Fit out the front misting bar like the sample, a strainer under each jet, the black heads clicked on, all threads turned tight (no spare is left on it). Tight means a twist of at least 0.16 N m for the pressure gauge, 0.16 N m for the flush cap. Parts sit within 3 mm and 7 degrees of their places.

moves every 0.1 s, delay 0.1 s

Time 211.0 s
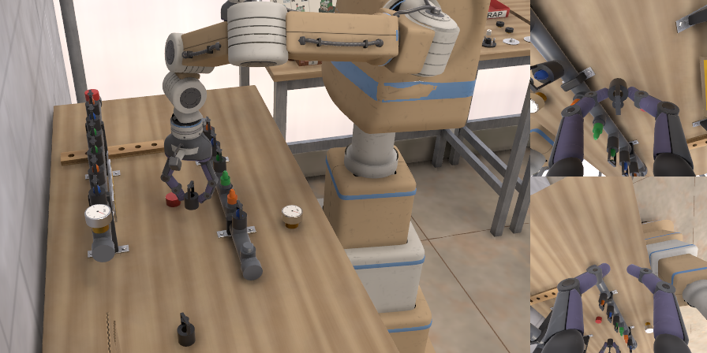C535 R488664634501600500599499486024t500479646i500520647e499575682 L469684518499600500401499512023t500519646i500480646e502588483

L532480541500477499500
L532493542500476499500e494501522
L525499532500481499500t500484494e495501519
L517499521501488499500e497501513
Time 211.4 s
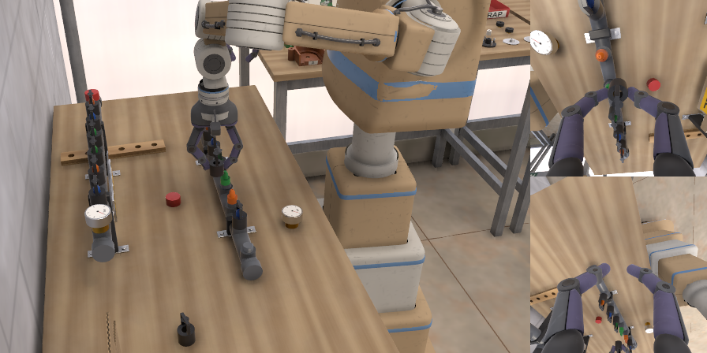C535 R488664634501600500599499486024t500479646i500520647e498575682 L481679534500600500402500480023t500519645i500480646e501586490

L509499510501494500500t500487495i500521492e498503507
L505499503t500491498i500514496
L502499500t500493498i500511497
L501499499
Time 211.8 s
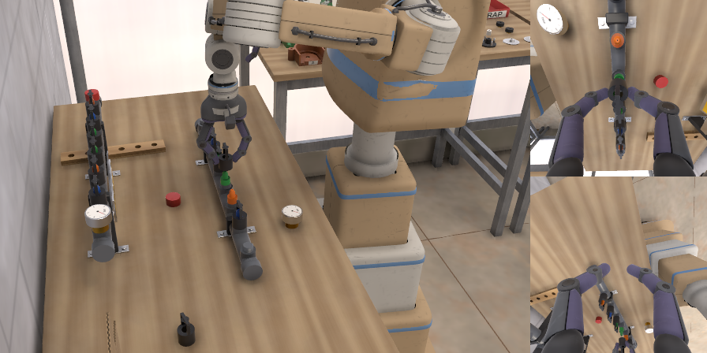C535 R488664634501600500599499486024t500479646i500520647e498575682 L483679537500600500403500475024t500520646i500479647e500586492

hold
hold
L501505499
L500512500499499499500
L500513500
